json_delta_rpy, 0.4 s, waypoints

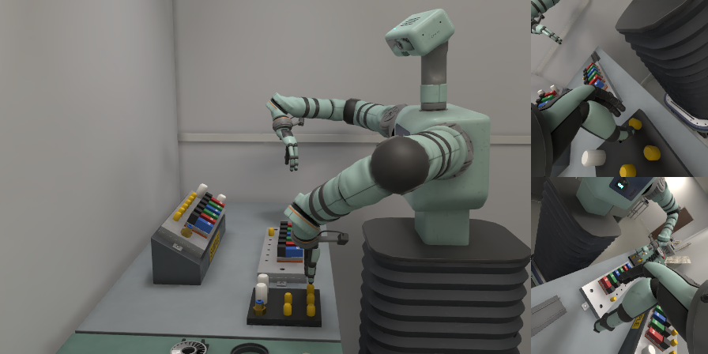R 376 -300 218, 0 0 -100, -28 96 0, 80, tips 13 -7 104, 18 86 105, 4 86 105. L 317 205 62, -1 0 -100, 0 100 0, 28, tips 13 -19 104, 18 -60 105, 4 -60 105. Base. Camera 344 1320 549, 7 -97 -22, -100 -7 0

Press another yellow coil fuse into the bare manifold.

{"right": {"position": {"x": 0.0, "y": -0.3, "z": 0.0}, "thumb": {"thumb_x": 0.0, "thumb_y": -0.5, "thumb_z": 0.2}, "index": {"index_x": 0.1, "index_y": 0.1, "index_z": 0.3}, "middle": {"middle_x": -0.1, "middle_y": -0.2, "middle_z": 0.0}}, "left": {"position": {"x": -0.5, "y": 3.2, "z": -2.3}, "rotation": {"roll": 0.3, "pitch": 0.1, "yaw": 0.0}, "grip": 0.36, "thumb": {"thumb_x": 0.2, "thumb_y": -0.5, "thumb_z": 0.0}, "index": {"index_x": -0.6, "index_y": 0.7, "index_z": 0.4}, "middle": {"middle_x": -0.5, "middle_y": 0.4, "middle_z": -0.1}}, "base": {"forward": 0.0, "left": -0.1, "turn_left": 0.0}}
